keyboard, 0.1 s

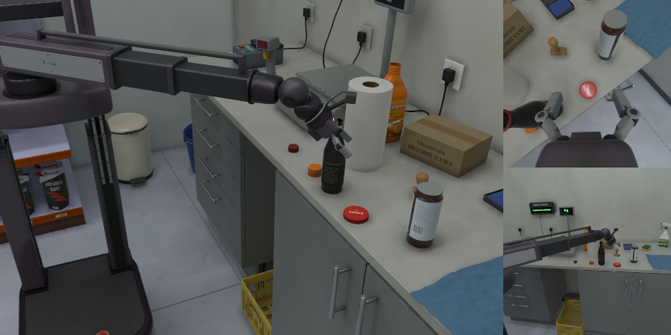R 237 578 1079, 72 69 -12, -17 1 -99, 70. Camera 781, 0 51 86, 100 0 0

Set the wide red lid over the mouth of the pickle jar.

> f10
